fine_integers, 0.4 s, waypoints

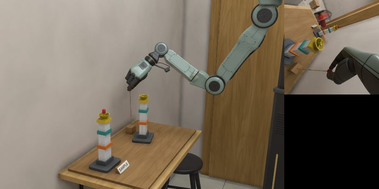R 599 388 273, 55 17 -82, -29 96 0, 0, tips 20 43 148, 21 71 149, 8 54 76, -14 51 68. Camera -685 1492 702, 71 -65 -27, -68 -74 1
59901,38807,27345,-3767,25069,1221,25,1966,4295,14788,2144,7064,14928,844,5398,7622,-1354,5094,6764

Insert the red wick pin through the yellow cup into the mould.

59901,38815,31000,-3775,25075,1211,7,2165,6006,14184,2430,5417,14308,840,5348,7647,-1351,5090,6759
